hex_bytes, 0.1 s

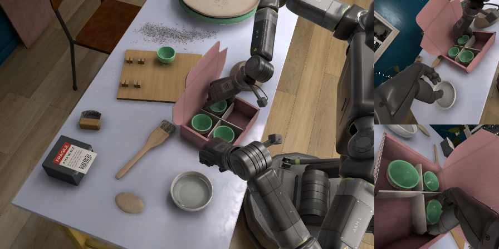R 147 1061 791, -9 97 25, -95 0 -31, 52, tips 15 1 124, 14 92 125, 6 44 73, -10 40 65, -21 39 58. L 119 922 482, 0 100 0, 58 0 -82, 20, tips 15 -29 125, 24 -64 125, 7 -64 126, -10 -40 66, -21 -39 59. Base. Camera 1114, 3 83 55, 100 -4 0

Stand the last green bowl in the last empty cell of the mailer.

7DE7F178080080080076D800800800800800800800800800800800800800800800800800800800800800CA0800800800800800800800800800800800800800800800800800800
